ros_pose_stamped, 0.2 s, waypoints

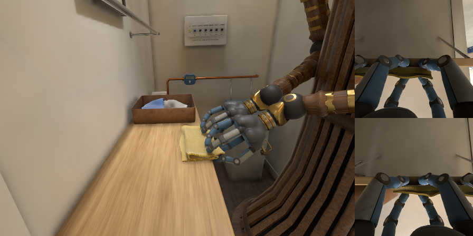R 429 -48 871, 85 0 -53, 38 71 60, 41, tips 0 -30 179, 30 0 179, 0 30 179, -32 0 179. L 429 100 872, 85 1 -53, -38 71 -60, 38, tips 0 29 179, 30 0 179, 0 -29 179, -29 0 179. Base. Camera 534 632 1202, 3 -93 -36, -100 -2 -3
right_pose: {position: {x: 0.4294, y: -0.0476, z: 0.8711}, orientation: {x: 0.336, y: 0.809, z: 0.184, w: 0.447}}
right_gripper: {position: 0.0409}
right_thumb: {thumb_x: 0.0000, thumb_y: -0.0301, thumb_z: 0.1788}
right_index: {index_x: 0.0295, index_y: -0.0002, index_z: 0.1793}
right_middle: {middle_x: 0.0000, middle_y: 0.0304, middle_z: 0.1791}
right_ring: {ring_x: -0.0316, ring_y: -0.0001, ring_z: 0.1788}
left_pose: {position: {x: 0.4292, y: 0.0997, z: 0.8715}, orientation: {x: -0.337, y: 0.808, z: -0.182, w: 0.448}}
left_gripper: {position: 0.0383}
left_thumb: {thumb_x: 0.0000, thumb_y: 0.0286, thumb_z: 0.1788}
left_index: {index_x: 0.0296, index_y: 0.0004, index_z: 0.1790}
left_middle: {middle_x: -0.0005, middle_y: -0.0293, middle_z: 0.1790}
left_ring: {ring_x: -0.0295, ring_y: -0.0002, ring_z: 0.1790}
base: {forward: 0.0000, left: 0.0000, turn_left: 0.000}

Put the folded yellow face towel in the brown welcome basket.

right_pose: {position: {x: 0.4283, y: -0.0476, z: 0.8717}, orientation: {x: 0.336, y: 0.811, z: 0.182, w: 0.444}}
right_gripper: {position: 0.0311}
right_thumb: {thumb_x: 0.0000, thumb_y: -0.0251, thumb_z: 0.1788}
right_index: {index_x: 0.0240, index_y: -0.0002, index_z: 0.1793}
right_middle: {middle_x: 0.0000, middle_y: 0.0244, middle_z: 0.1791}
right_ring: {ring_x: -0.0266, ring_y: -0.0001, ring_z: 0.1788}
left_pose: {position: {x: 0.4277, y: 0.0998, z: 0.8718}, orientation: {x: -0.338, y: 0.809, z: -0.182, w: 0.446}}
left_gripper: {position: 0.0339}
left_thumb: {thumb_x: 0.0000, thumb_y: 0.0255, thumb_z: 0.1768}
left_index: {index_x: 0.0246, index_y: 0.0004, index_z: 0.1765}
left_middle: {middle_x: -0.0004, middle_y: -0.0248, middle_z: 0.1765}
left_ring: {ring_x: -0.0250, ring_y: -0.0002, ring_z: 0.1765}
base: {forward: -0.0001, left: 0.0000, turn_left: 0.000}
